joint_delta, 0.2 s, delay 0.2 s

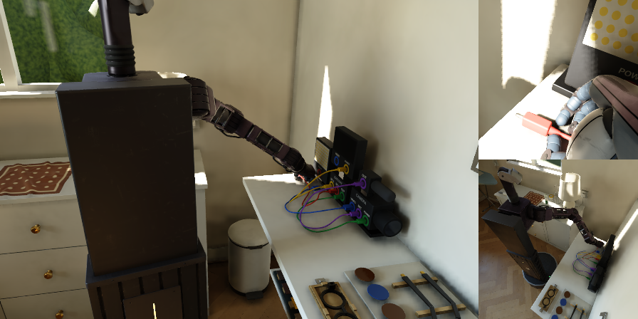R joints 64 33 132 81 -12 -53 -59, 256 -656 -1, 46 -9 -88, -6 -100 7, 5, tips 15 27 90, 15 52 91, 5 36 63, -8 34 55, -18 33 50. Torso joints 744. Base. Camera -772 22 592, 86 -33 -39, -36 -93 1

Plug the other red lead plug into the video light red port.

R498500500498501502502495t499505501i500496501m500500500r500500500l500500499
